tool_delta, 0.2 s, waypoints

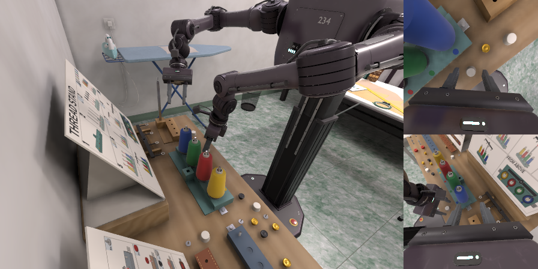R -72 342 664, 1 74 -67, -100 0 -2, 43. L 59 509 614, -20 98 6, 27 0 96, 54. Base. Camera 539, 4 60 80, 100 -7 0

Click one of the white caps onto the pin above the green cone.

R500500500501500500500 L497500514500500500488 B500500500
